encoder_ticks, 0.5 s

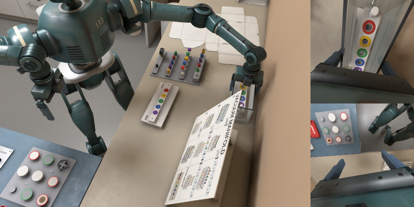R joints -22 130 46 131 -51 78 -167, 302 -206 307, 0 -1 -100, -74 68 0, 110. L joints 75 61 -81 57 86 -84 -54, 510 530 89, -1 0 -100, 77 64 -1, 98. Torso joints 359. Base. Camera 955 -189 992, -53 30 -79, 54 84 -4
1803,3532,2568,3540,1469,2940,149,110,2907,2739,1132,2701,3023,1095,1437,98,359,0,0,2048

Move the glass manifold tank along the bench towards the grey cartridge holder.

1805,3528,2566,3544,1466,2940,149,110,3049,2747,1158,2716,3003,932,1442,88,360,0,0,2048
